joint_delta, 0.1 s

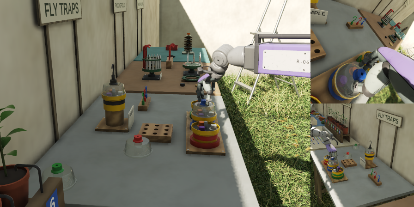R joints 43 86 23 -19 -54 34, 467 -441 133, -1 1 -100, 34 -94 -1, 38, tips 15 21 122, 24 75 122, 6 73 122, -8 30 74, -17 31 66. Torso joints 672. Base. Camera 624 820 521, 3 -95 -30, -100 -4 0

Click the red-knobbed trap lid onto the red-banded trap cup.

R497513500501487498499t500500500i500499501m500500500r500501503l500502504
